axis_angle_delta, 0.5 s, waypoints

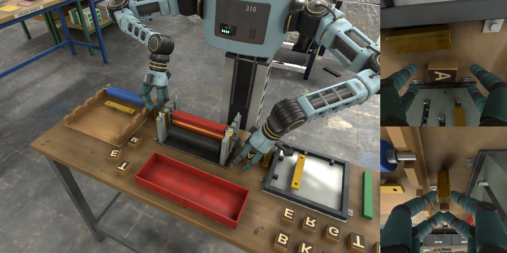R 440 -195 899, 44 1 -90, -2 100 0, 15, tips 19 -15 130, 19 16 131, -19 6 127, -19 -6 127. L 457 180 846, -2 -38 -92, 100 -7 0, 83, tips 19 49 131, 19 -50 131, -19 -49 131, -19 49 131. Base. Camera 1025 273 1469, -65 -35 -67, -46 89 -1

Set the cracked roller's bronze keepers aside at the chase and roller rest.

right position: 0.0 0.0 0.0; gripper: 0.0; thumb: 0.0 1.5 -0.6; index: 0.0 -2.5 -1.2; middle: 0.0 -1.2 -0.6; ring: 0.0 1.2 -0.7
left position: -1.2 2.2 3.9; rotation: -0.86 0.00 0.50 6.8; gripper: 8.3; thumb: 0.0 0.0 0.0; index: 0.0 0.0 0.0; middle: 0.0 0.0 0.0; ring: 0.0 0.0 0.0
base: 0.0 0.0 0.0
